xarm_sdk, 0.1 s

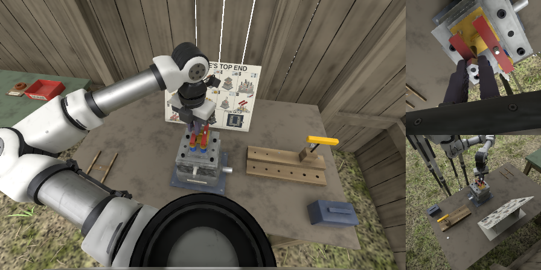R 581 26 260, -1 0 -100, -51 -86 0, 14. Base. Head 0 54. Camera 243 0 696, 59 0 -81, 0 -100 0
arm.set_servo_cartesian([581.3, 26.4, 260.4, 179.8, 0.2, -30.7])
arm.set_gripper_position(109)
base.move(0.0, 0.0, 0.0)
head.move(0.0, 54.1)

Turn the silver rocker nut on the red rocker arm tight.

arm.set_servo_cartesian([581.3, 27.3, 260.5, 179.8, 0.2, -44.3])
arm.set_gripper_position(1)
base.move(-0.1, -0.2, 0.0)
